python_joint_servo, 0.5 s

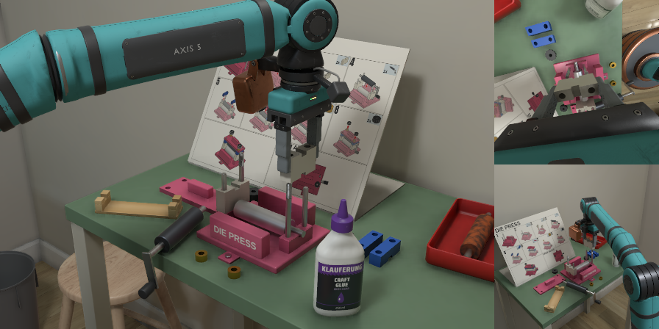R joints 40 10 75 0 95 -115, 590 -446 180, 0 0 -100, -97 26 0, 69. Camera -274 -767 578, 82 40 -41, 43 -90 -1
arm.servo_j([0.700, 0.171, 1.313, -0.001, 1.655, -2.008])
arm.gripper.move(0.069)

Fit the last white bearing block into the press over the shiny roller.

arm.servo_j([0.701, 0.168, 1.340, -0.001, 1.631, -2.009])
arm.gripper.move(0.060)
